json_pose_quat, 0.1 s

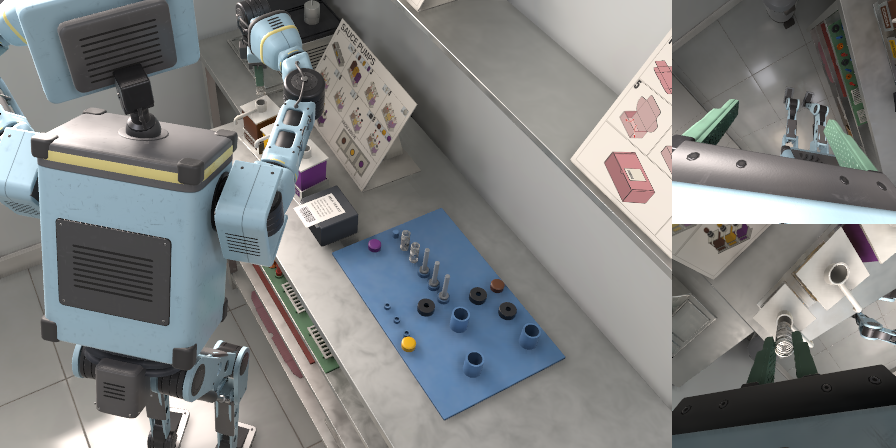R 632 -74 238, 0 -2 -100, -95 -30 0, 22. L 358 244 407, 0 0 -100, 0 -100 0, 110. Base. Camera -948 -633 1578, 64 14 -76, 22 -97 1
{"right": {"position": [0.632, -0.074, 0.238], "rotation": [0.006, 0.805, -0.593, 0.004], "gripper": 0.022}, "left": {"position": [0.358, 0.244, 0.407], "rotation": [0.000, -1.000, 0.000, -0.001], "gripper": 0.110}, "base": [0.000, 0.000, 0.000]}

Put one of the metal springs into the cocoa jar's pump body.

{"right": {"position": [0.633, -0.074, 0.234], "rotation": [0.001, 0.808, -0.590, 0.004], "gripper": 0.001}, "left": {"position": [0.357, 0.243, 0.408]}}
